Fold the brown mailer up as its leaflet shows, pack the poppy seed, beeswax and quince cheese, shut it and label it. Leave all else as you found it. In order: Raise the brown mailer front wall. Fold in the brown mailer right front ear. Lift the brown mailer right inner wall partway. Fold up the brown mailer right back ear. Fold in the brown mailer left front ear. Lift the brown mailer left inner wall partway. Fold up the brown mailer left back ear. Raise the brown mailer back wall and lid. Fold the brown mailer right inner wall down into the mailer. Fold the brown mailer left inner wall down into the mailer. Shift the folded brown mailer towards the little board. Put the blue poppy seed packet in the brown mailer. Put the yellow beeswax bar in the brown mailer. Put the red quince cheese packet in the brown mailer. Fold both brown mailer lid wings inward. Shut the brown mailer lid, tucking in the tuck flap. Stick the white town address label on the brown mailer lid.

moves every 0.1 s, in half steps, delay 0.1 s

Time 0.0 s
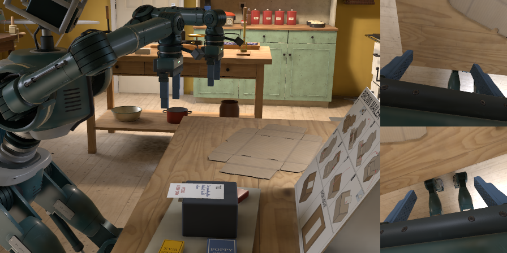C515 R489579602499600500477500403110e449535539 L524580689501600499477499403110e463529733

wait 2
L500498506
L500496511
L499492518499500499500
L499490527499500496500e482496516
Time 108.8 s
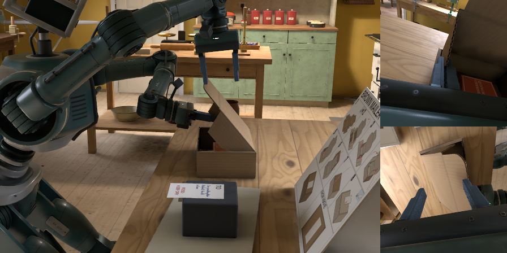C515 R524562584510599500401510508070e467524531 L526595622598518500501496400002e481565694

R477548503501500510500
R482552501501500510500
R490554501501502507500
R500552500501502501500
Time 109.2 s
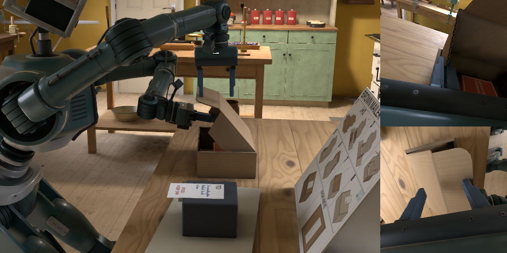C515 R520572586501600500400501504070e470528531 L526595622599517500501495400002e481565694

R508546500500502492500
R516544499500502480494
R521538499499502473500
R525534497499502470488e492494483
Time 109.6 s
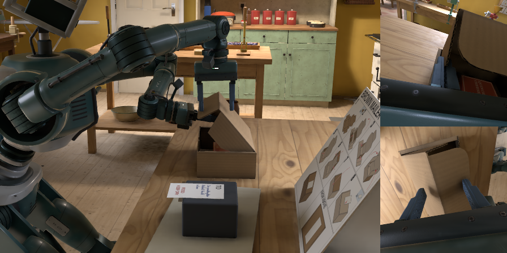C515 R521582586506600500400506505066e471531528 L526595622598517500501495400002e481565694

R528526497499500473500e490492487
R524514496499502473492
R504504496499502473500
R482498499500502475500
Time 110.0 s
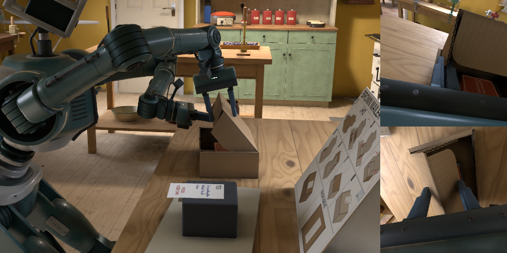C515 R526587586527596498404527505049e468529524 L526595622598518501501496400002e482565694

R479496499500500483500
R489500500500500494500
hold
hold
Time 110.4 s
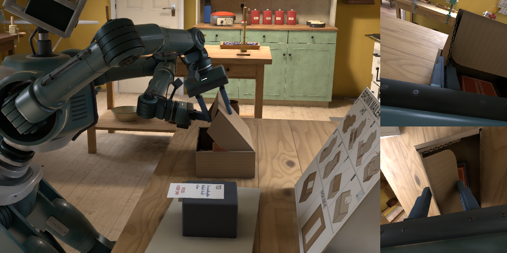C515 R523586586537593498407537505049e466527522 L526594621599517499500495400002e481565694

L501500501501498501514
hold
hold
L500502500
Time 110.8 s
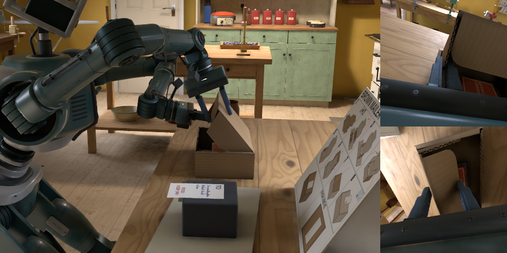C515 R523586586537593498407537505049e466527522 L526594622598518499500495400012e481565694

L497502500
L475504503500500511500
L448506504501502527500
L435506506506506545500e489480520
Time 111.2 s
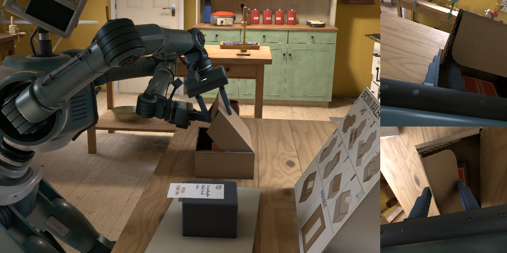C515 R523586586537593498407537505049e466527522 L524595622598521500500496400016e481565694

L434504510510510558500e480462528
L450500530513512552500
L476498555517512540500
L498492581525518540500
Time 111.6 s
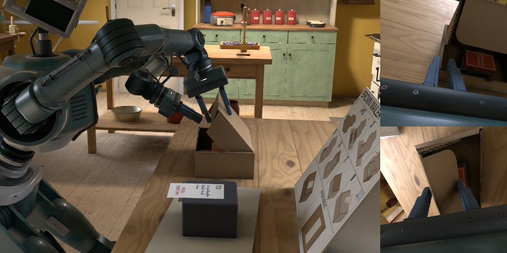C515 R523586586537593498407537505049e466527522 L511595625584554496494502400016e477559701

L507484595532526547500
R496506499500500492500 L513472598535536550500
R492514500499500482500 L515464589537546551500
R486524500497502472500 L515462578534552548500
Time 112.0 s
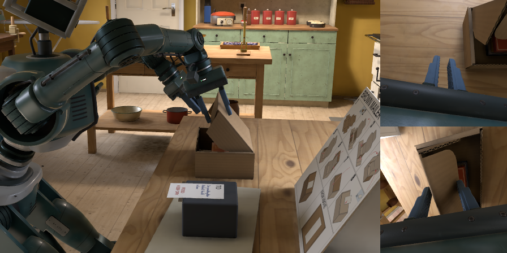C515 R522587586541591498409541505049e465526521 L512591647558581497467520408016e459555720

R483532500497502463500 L515462569527552544500
R484538499497500460500 L508476545517534528500
R487538499497500463500 L503492517507514510500
R490536499499500467500
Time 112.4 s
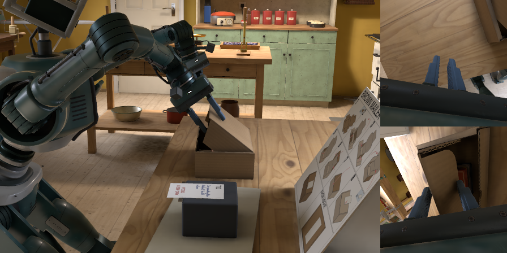C515 R519592586561579496421561504049e463524520 L515584659535594498437521425016e457553721

R493532499499500470500
R497522500499500482500
hold
hold
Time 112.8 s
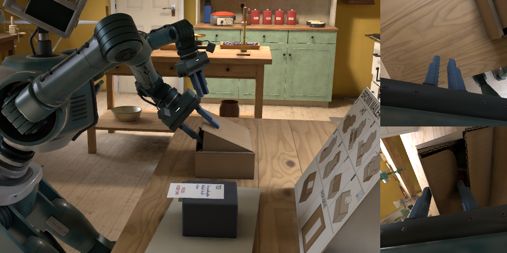C515 R517598586576565496436576503049e465525524 L515584659534594498436522426016e457553721

hold
hold
R492504500501502541509e510530467
R477506500503502579513e524568448
R475508500505500591500e530572465
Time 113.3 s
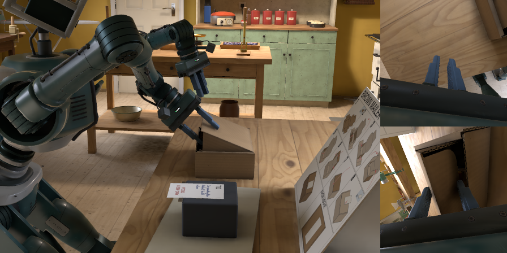C515 R516599586569572495428569504052e466527521 L515584659535594498436522426016e457553721

R476514501505498585500
R483514503506498571500
R489516503506498559500
R494518503504498538500
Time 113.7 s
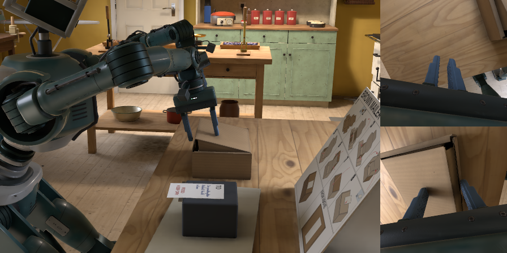C515 R512601586512599499401512506062e473541520 L515584659535594498436522426016e457553721

R497518503
R499518501
R499516501
R499490501500500503500
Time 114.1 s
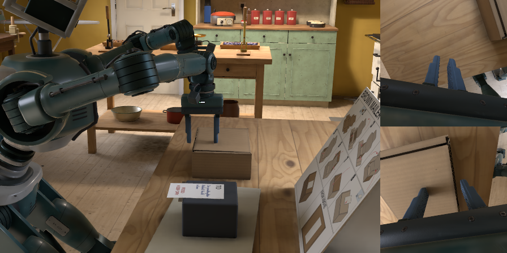C515 R511604586501600500400501505062e474543521 L515584659535594498436522426016e457553721

R499458501
R499438501
R500434500
R500456500
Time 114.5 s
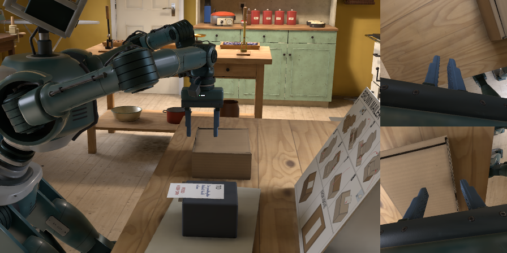C515 R511597586500600500400500506062e474541521 L515584659535594498436522426016e457553721

R500482500
hold
hold
B500501500
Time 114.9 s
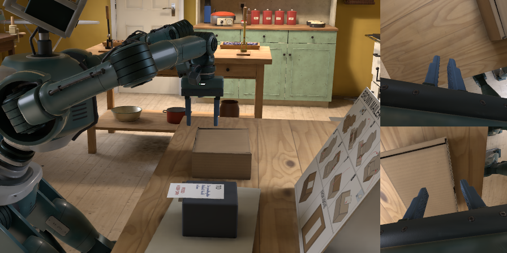C515 R511591586500600500400500505062e473538522 L515584659535594498436522426016e457553721

B500503498
B499506494
B499510491
B499514488
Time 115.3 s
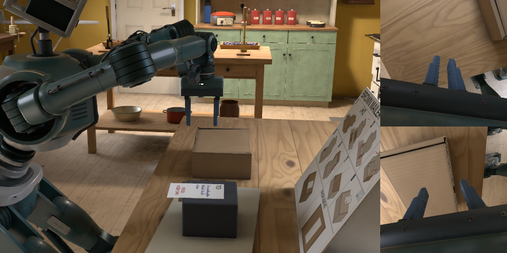C515 R511591587500600500400500507062e472538522 L515584659535594498435522427016e458553722

B498518485
B498521483
B498524480
B498527477
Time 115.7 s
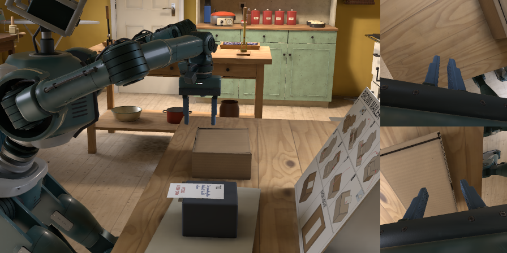C515 R509591590500600500401500512062e467538528 L518584662534594496431522431016e465553728

B497529475
B497532473
B497534471
B497536470
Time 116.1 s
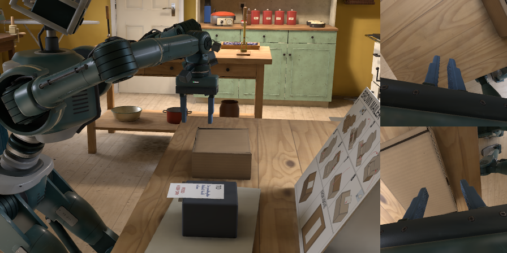C515 R508591594500600500402500519062e462538534 L521584665534594494427522436016e471553734

B497537469
B497538468
B497538468
B497539467
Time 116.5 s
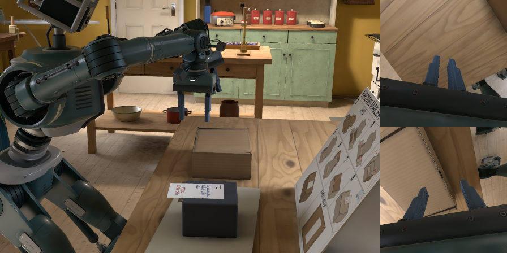C515 R506591600500600500404500528062e455538544 L526584669533594490421522443016e483553742

B496539467
B496538468
B497537469
B498536470
